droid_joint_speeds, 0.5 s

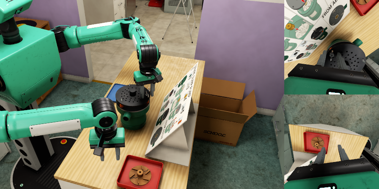R joints 112 33 -109 79 -72 86 -78, 687 -217 179, 1 0 -100, -86 -50 -1, 42. L joints 101 29 -90 82 99 -97 8, 660 139 194, 0 0 -100, -72 -70 0, 35. Torso joints 605. Base. Camera 1014 -631 873, -34 70 -63, 90 45 1

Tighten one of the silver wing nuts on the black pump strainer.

[0.00, 0.00, 0.00, 0.00, 0.00, 0.00, 0.00, 0.61, 0.03, 0.02, 0.02, -0.01, 0.02, -0.04, -0.02, 0.60, 0.000, 0.000, 0.000, 0.000]
